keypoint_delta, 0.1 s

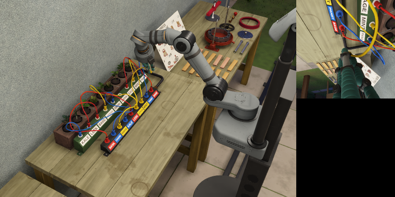R 49 1193 1629, 21 91 36, -97 23 -2, 17. Base. Camera 1417, 2 66 76, 100 -3 0

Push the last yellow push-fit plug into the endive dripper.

R480494486449516490469500496 B500500500
